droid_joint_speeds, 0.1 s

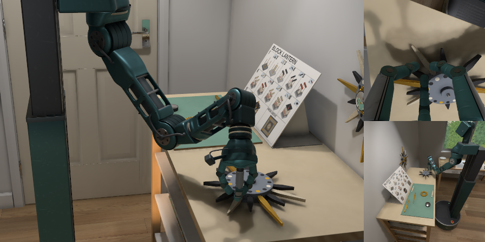R joints 48 38 94 -32 -105 -139, 373 -401 59, 2 3 -100, 24 97 3, 24, tips 0 -21 153, 18 10 152, -17 10 152. Torso joints 619. Base. Camera -35 -1490 742, 21 90 -39, 98 -22 2

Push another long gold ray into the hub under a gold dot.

[-0.50, -0.20, 0.82, -0.05, -0.29, -0.47, 0.80, 0.000, 0.000, 0.000, 0.000, 0.000, 0.000, 0.000, 0.000, 0.000, 0.000, 0.000, 0.000, 0.00]
